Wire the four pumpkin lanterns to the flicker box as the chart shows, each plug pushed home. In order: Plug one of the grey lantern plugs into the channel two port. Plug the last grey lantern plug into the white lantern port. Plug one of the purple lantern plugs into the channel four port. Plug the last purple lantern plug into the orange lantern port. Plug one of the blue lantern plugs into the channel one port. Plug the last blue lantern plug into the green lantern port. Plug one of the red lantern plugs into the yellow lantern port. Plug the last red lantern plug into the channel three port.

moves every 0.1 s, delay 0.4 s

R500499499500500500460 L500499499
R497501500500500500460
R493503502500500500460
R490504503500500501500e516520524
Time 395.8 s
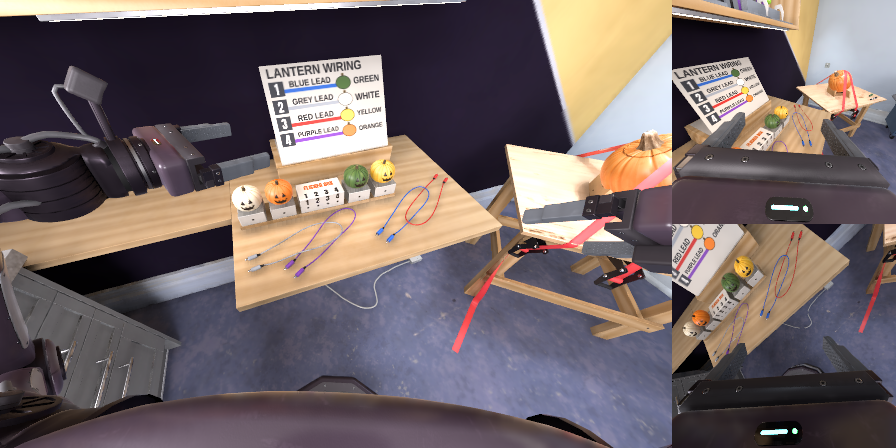C548 R584568306479579558591538481110e621540200 L464549337570519569570503429110e387596260

R489504504500499500460e524533540
R489504507501492499460e514519531 L500500499
R488504509501486498462e505498513
R488504509501484498500e501489507
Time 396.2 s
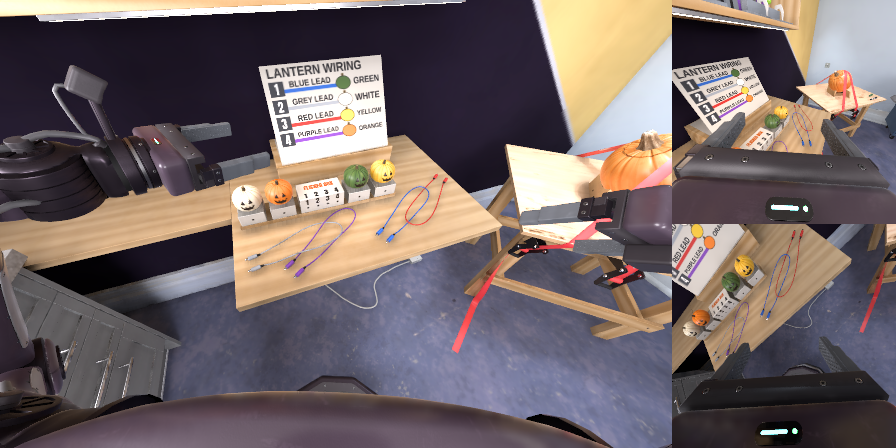C548 R582569307479579557590538480091e622539201 L464548337570519569570503429110e387596260

R488503510501483498500e504492512
R489502511502482499500
R491502509502481499500
R493502506501482499500
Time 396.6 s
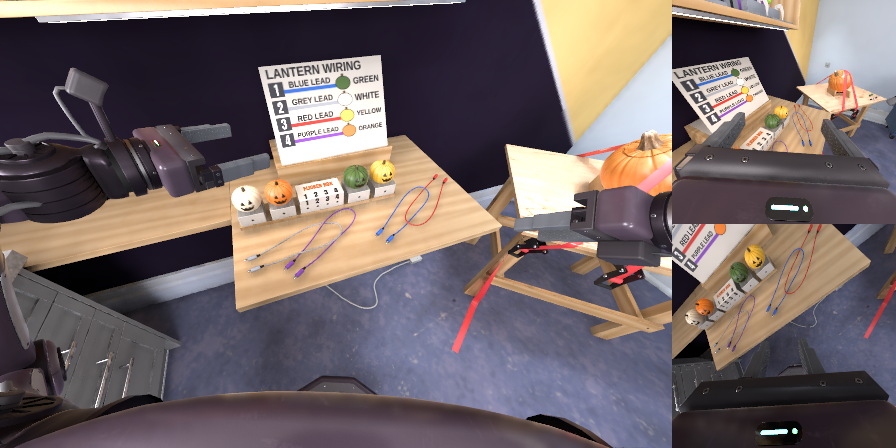C548 R577571311472579555593537494034e628547212 L464549337570519569570503429110e387596260

R492501505501482499500
R489502505502482499500
R484505507503483499500
R474511513504483499500
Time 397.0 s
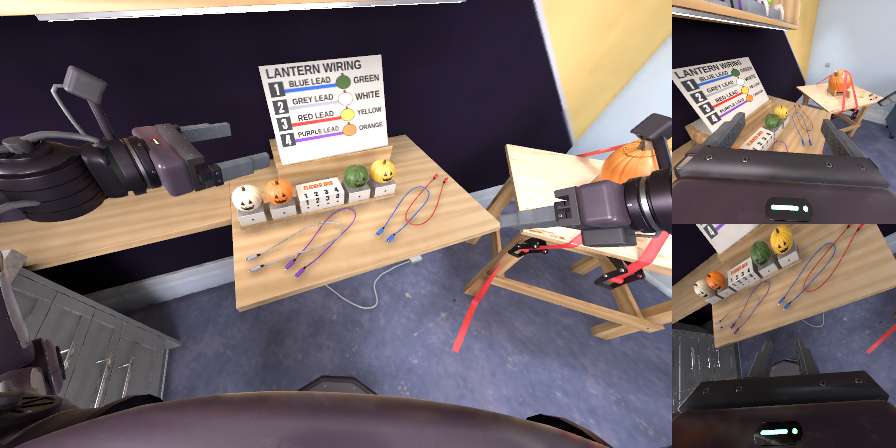C548 R572572316458579545591535524032e630545220 L464549337570519569570503429110e386596260

R464515517505483499500
R456518517505484499500
R454519516505486499500e496516547
R453520513505487499500
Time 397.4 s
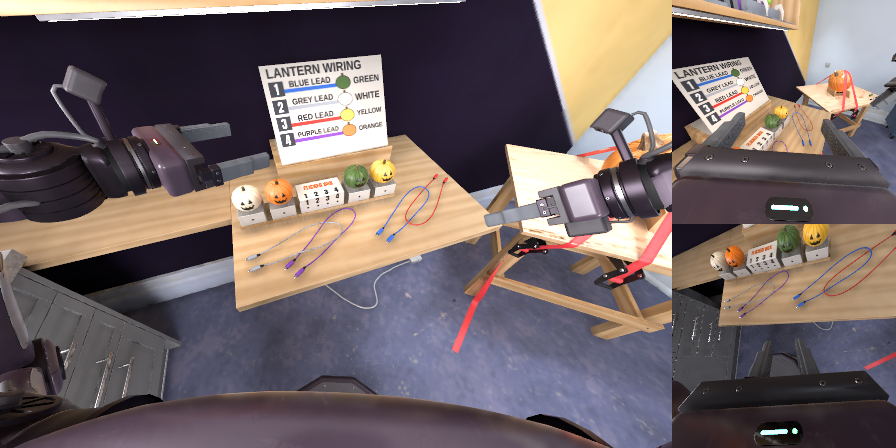C548 R565575320448578536581532549032e632548233 L464548337570519569570503429110e386596260

R453519511505487500500
R454520509505485501500
R454521508506484501500
R453521507506484501500
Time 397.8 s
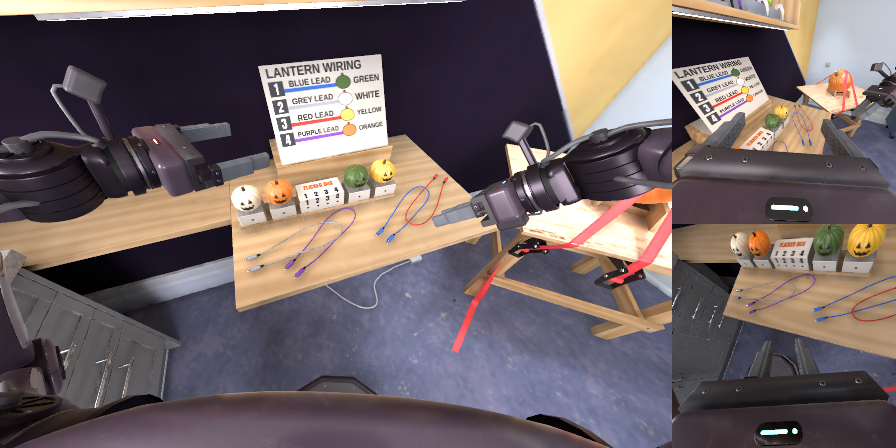C548 R547583326442576529570527567032e631554248 L464549337570519569570503429110e386596259

R453521506506484501500
R452521505506485502500
R453522504506487502500
R453522503506488502500
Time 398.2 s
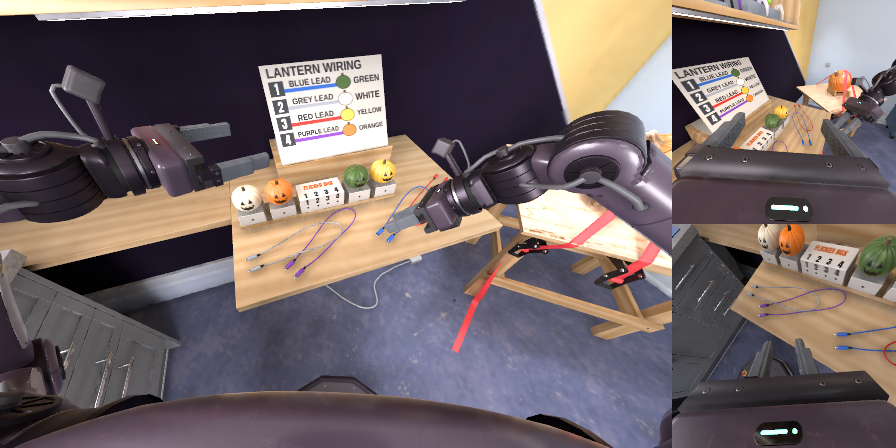C548 R526592331436574521552522583032e625561267 L464548336570519569570503429110e387596260

R453522501505488502500
R453522500505489503500
R454522499505489503500
R455523499505489503500
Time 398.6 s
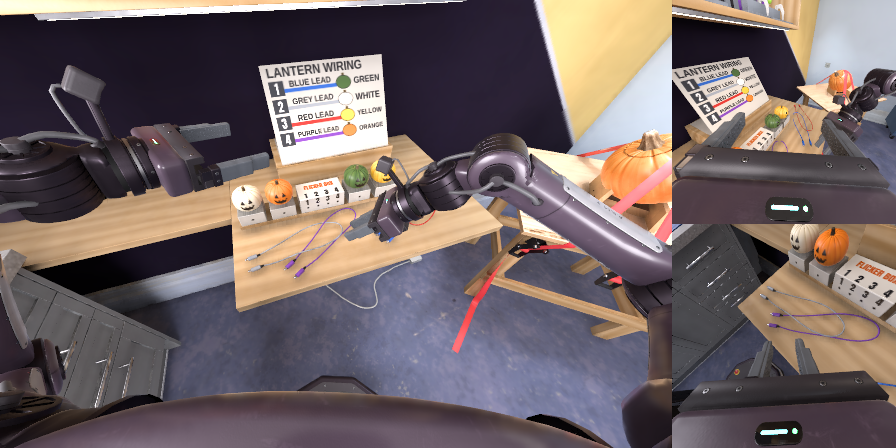C548 R505602333430571512531515594032e614569282 L464548336570519569570503429110e387596259

R454523498505489504500
R454522498505489504500
R455522498504489504500
R459522498504489504500
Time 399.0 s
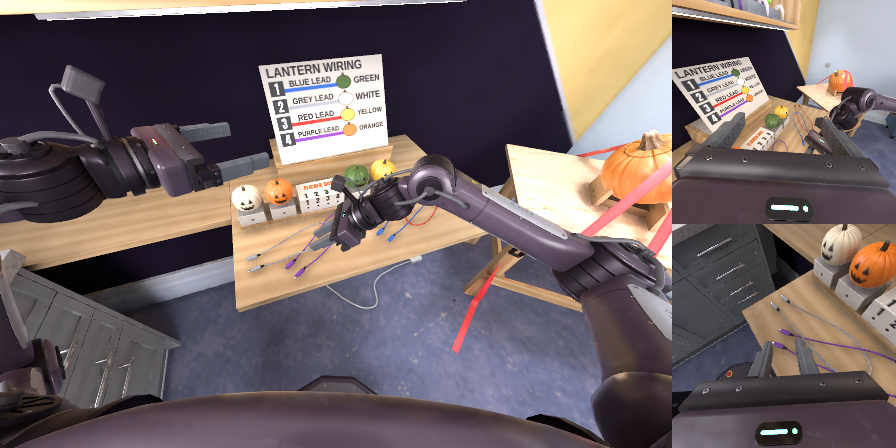C548 R484612333426568503513509599032e600576292 L464548336570519569570503429110e387596259

R465522498503491504500
R477518499502495502500
R488513499
R496506499
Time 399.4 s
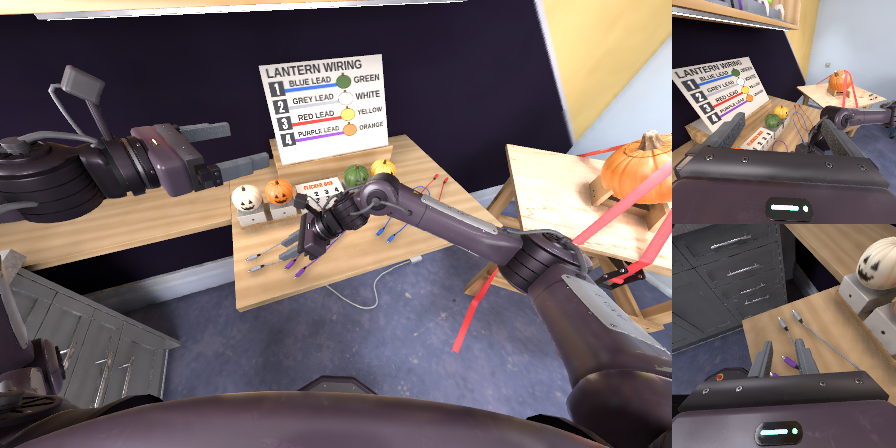C548 R461624332423563493493502600032e580582301 L464548336570519569570503429110e387596259

hold
hold
hold
hold
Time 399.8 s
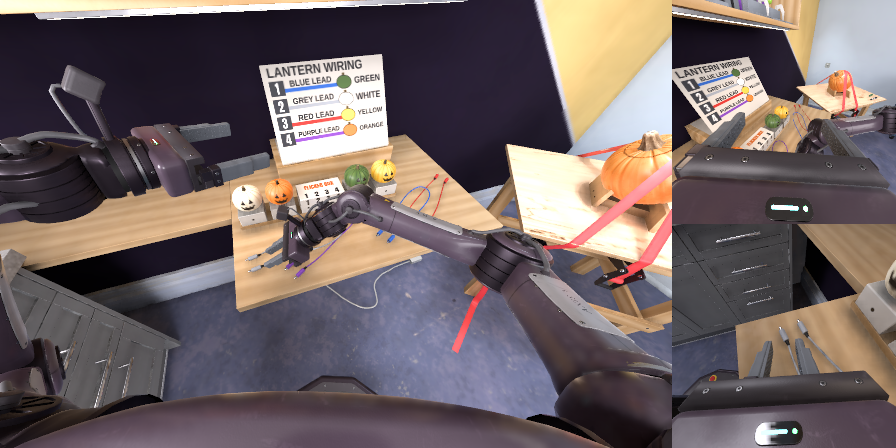C548 R454631332422562490488500599032e574584302 L464548336570519569570503429110e387596259

hold
R502499499
R502499498
R502499498
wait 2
R500499499
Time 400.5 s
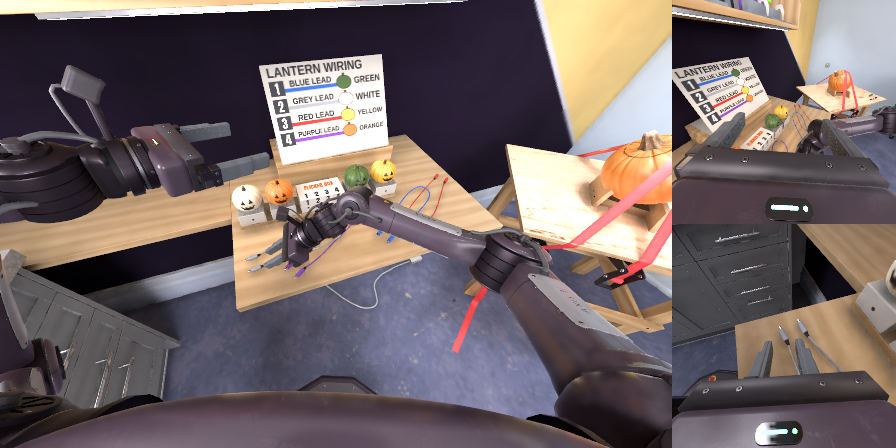C548 R454631332422562491488500599032e574584302 L464548336570519569570503429110e387596259

R494502499
R487506498
R482510497
R480511497500500501500
R485511497
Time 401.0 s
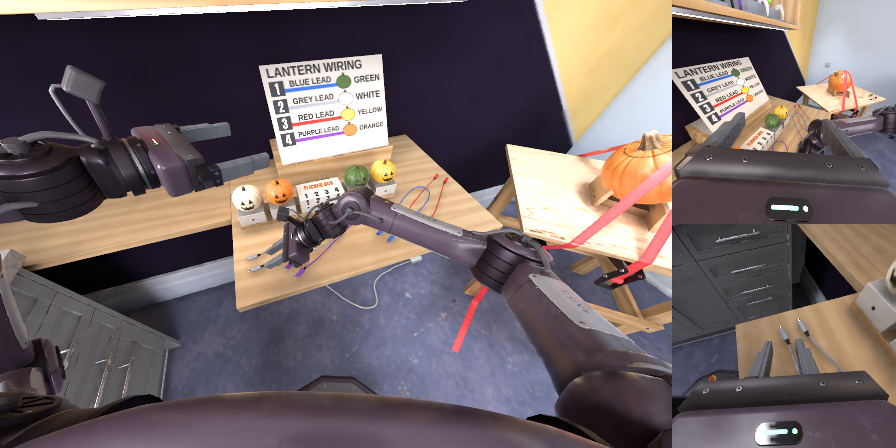C548 R454631332422562491488500599032e573584302 L464548336570519569570503429110e387596259

R491510498
R496509499
R498508499
hold
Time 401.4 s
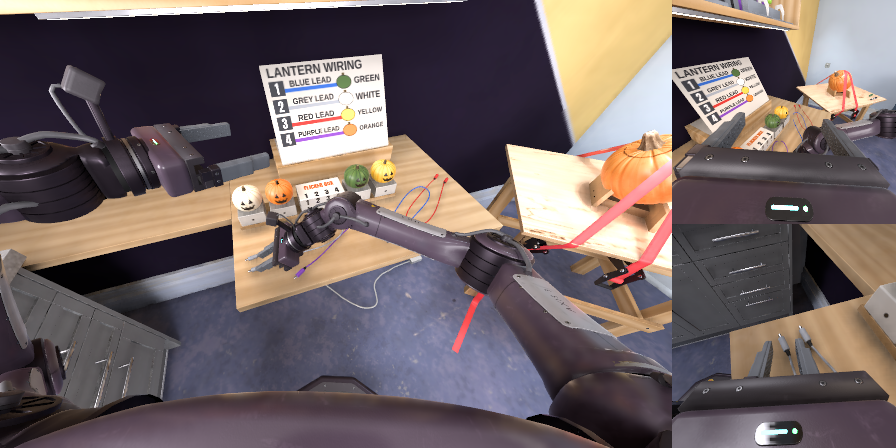C548 R446636331422561490488500599032e566586302 L464549336570519569570503429110e387596259

R500501499
R501500499500500500468
hold
hold
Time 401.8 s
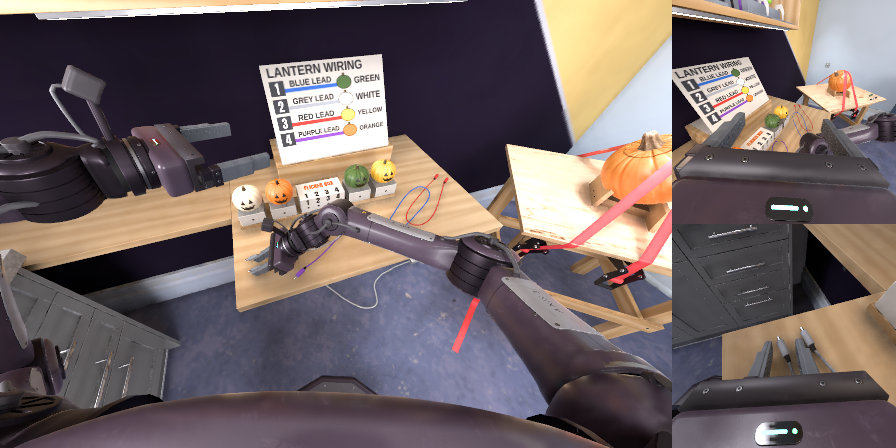C548 R443640331422561490488500599032e564587302 L464548336570519569570503429110e387596259

hold
hold
hold
R501498499
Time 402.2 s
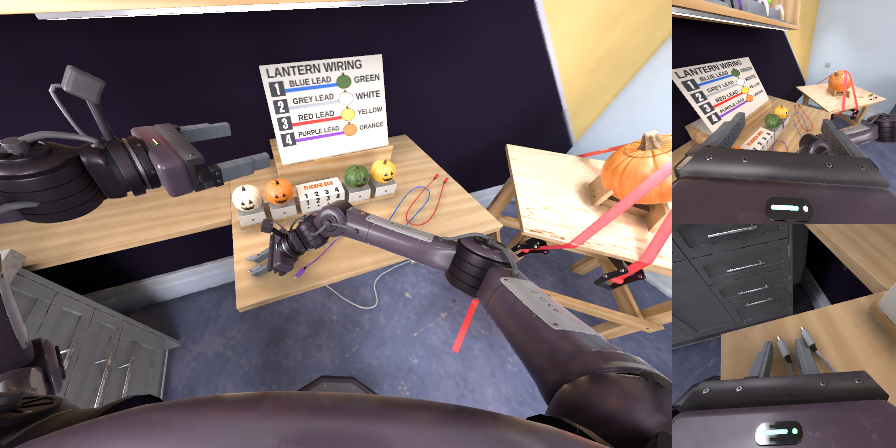C548 R443640331422561490488500599026e564587302 L464548336570519569570503429110e387596259

R501491499
R501482499
R501479499
R501481499
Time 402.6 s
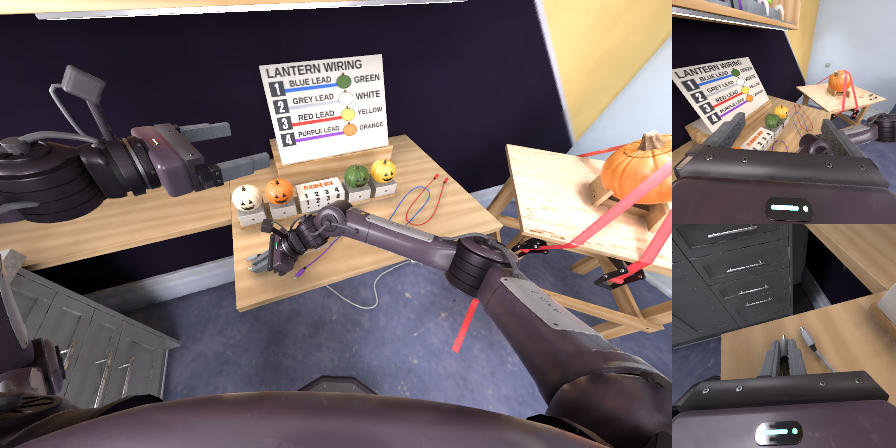C548 R443640331422561490488500599011e564587302 L464548336570519569570503429110e387596259

R501489499
hold
hold
R504496502501502500500
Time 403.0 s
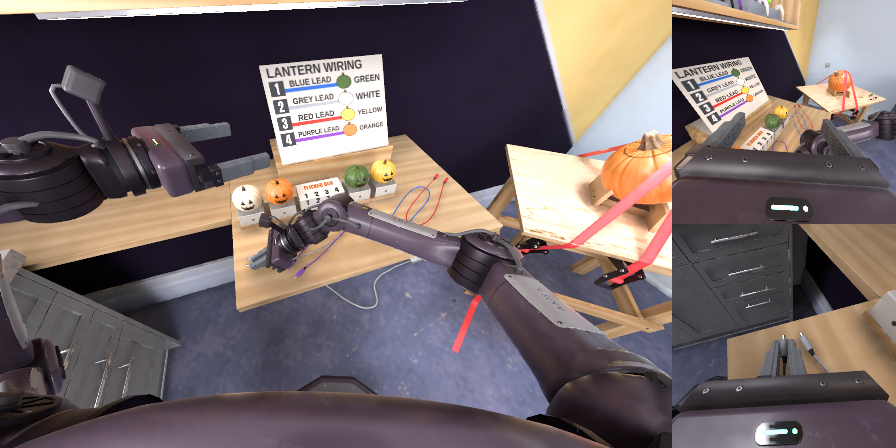C548 R443634331422561490488500599011e564585303 L464548336570519569570503429110e387596259

R508493506501505500500
R515491511500510500500
R519489515500514500500
R520489517500516500500
